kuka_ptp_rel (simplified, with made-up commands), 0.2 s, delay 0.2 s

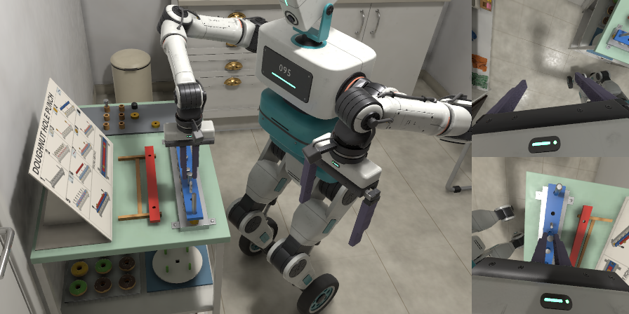R joints 109 9 -109 83 -69 78 5, 470 -5 99, 0 0 -100, 89 -45 0, 17. L joints 148 59 -130 80 114 -108 14, 430 449 300, 0 0 -100, 0 -100 0, 128. Torso joints 297. Base. Camera 998 816 972, -50 -59 -64, -79 61 6

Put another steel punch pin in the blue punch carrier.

R: PTP_REL {A1 -1.14, A2 -0.29, A3 -0.79, A4 0.12, A5 -0.96, A6 -1.27, A7 0.40}
R: GRIP(12.9)
L: PTP_REL {A1 0.03, A2 0.04, A3 0.00, A4 0.05, A5 -0.01, A6 -0.01, A7 0.02}
